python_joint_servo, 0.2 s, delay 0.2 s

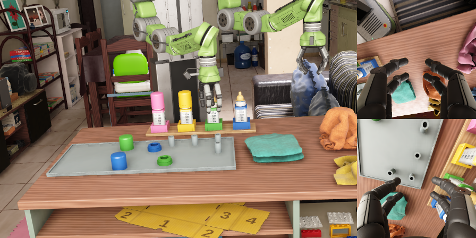R joints -12 2 63 39 132 131 -29, 551 -96 148, 0 0 -100, -99 11 0, 64, tips 18 -40 147, 18 40 146, -18 39 147, -18 -40 146. L joints 16 3 71 38 60 -148 -84, 539 331 219, -1 0 -100, 62 79 0, 34, tips 18 25 146, 18 -25 146, -18 -24 146, -18 24 146. Torso joints 762. Base. Camera 2003 -631 594, -92 26 -30, 30 95 -8
right.servo_j([-0.212, 0.043, 1.097, 0.674, 2.310, 2.288, -0.509])
right.gripper.move(0.064)
right.move_thumb(0.018, -0.040, 0.147)
right.move_index(0.018, 0.040, 0.146)
right.move_middle(-0.018, 0.039, 0.147)
right.move_ring(-0.018, -0.040, 0.146)
left.servo_j([0.282, 0.052, 1.247, 0.663, 1.044, -2.577, -1.475])
left.gripper.move(0.034)
left.move_thumb(0.018, 0.025, 0.146)
left.move_index(0.018, -0.025, 0.146)
left.move_middle(-0.018, -0.024, 0.146)
left.move_ring(-0.018, 0.024, 0.146)
torso.move(0.762)
base.move(0.000, 0.000, 0.000)

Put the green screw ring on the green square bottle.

right.servo_j([-0.001, 0.244, 0.925, 0.506, 2.449, 2.051, -1.065])
right.move_thumb(0.018, -0.041, 0.147)
right.move_middle(-0.018, 0.040, 0.146)
left.move_index(0.018, -0.026, 0.146)
left.move_middle(-0.018, -0.025, 0.146)
